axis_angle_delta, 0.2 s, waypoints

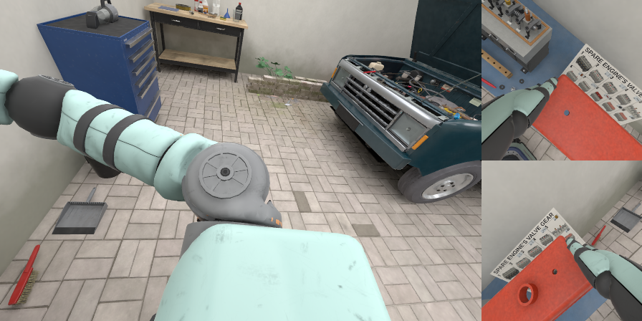R 626 -6 1174, 18 91 -38, 55 -41 -73, 25, tips 46 87 63, 22 120 81, 3 129 86. L 613 242 1179, 29 -81 -50, -24 -57 78, 25, tips 46 -87 63, 23 -121 81, 4 -129 86. Base. Head -85 43. Camera 87 -84 1341, -5 -73 -69, -98 -9 16

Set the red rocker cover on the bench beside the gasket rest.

right position: -0.6 1.6 0.3; rotation: 0.70 -0.01 0.71 4.4; gripper: 1.0; thumb: -0.1 0.0 0.0; index: 0.1 -2.3 1.8; middle: 0.1 -2.6 1.9
left position: -0.1 -1.5 0.3; rotation: -0.85 -0.16 -0.51 4.1; gripper: 1.0; thumb: 0.0 0.0 0.0; index: -0.1 2.6 1.8; middle: 0.2 2.5 1.9
base: -0.8 -2.0 0.0
head: 0.1 0.0
